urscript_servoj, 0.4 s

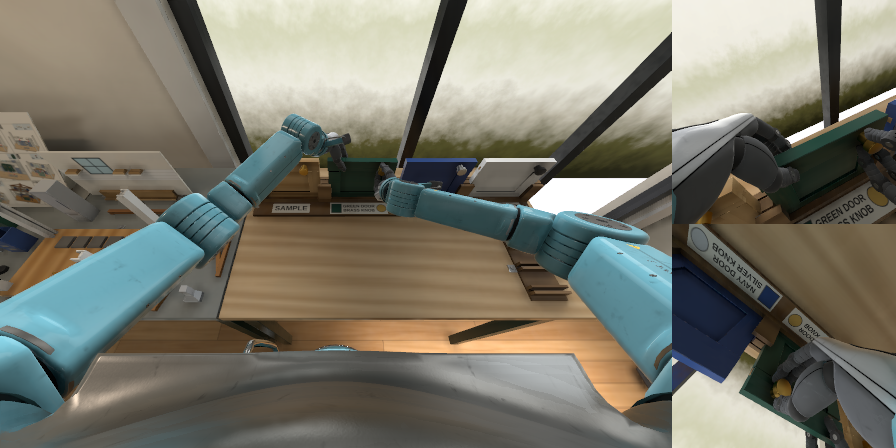R joints 59 31 -83 91 7 -55 -91, 619 -143 165, 100 0 0, 0 17 -99, 15, tips 6 32 123, 24 60 125, 5 64 126. L joints 59 -1 -44 52 30 -53 44, 648 -21 168, 0 -42 -91, -100 0 0, 13, tips 15 -33 125, 25 -60 125, 6 -61 125. Torso joints 387. Base. Head 0 56. Camera 114 0 632, 56 0 -83, 0 -100 0
servoj([1.0340, 0.5419, -1.4493, 1.5969, 0.1200, -0.9628, -1.5946]) # right
rq_move(215) # right
set_thumb([0.006, 0.032, 0.123]) # right
set_index([0.024, 0.060, 0.125]) # right
set_middle([0.005, 0.064, 0.126]) # right
servoj([1.0270, -0.0093, -0.7734, 0.9162, 0.5291, -0.9335, 0.7726]) # left
rq_move(221) # left
set_thumb([0.015, -0.033, 0.125]) # left
set_index([0.025, -0.060, 0.125]) # left
set_middle([0.006, -0.061, 0.125]) # left
set_torso([0.387])
set_base([0.000, 0.000, 0.0000])
set_head([-0.0003, 0.9782])

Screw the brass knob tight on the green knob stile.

servoj([0.9992, 0.5762, -1.4095, 1.6201, 0.1216, -0.8720, -1.5308]) # right
rq_move(255) # right
set_thumb([0.025, 0.061, 0.111]) # right
set_index([0.021, 0.045, 0.119]) # right
set_middle([0.005, 0.046, 0.117]) # right
servoj([1.0261, -0.0100, -0.7733, 0.9172, 0.5306, -0.9308, 0.7719]) # left
rq_move(255) # left
set_thumb([0.020, -0.061, 0.113]) # left
set_index([0.021, -0.043, 0.118]) # left
set_middle([0.005, -0.051, 0.121]) # left
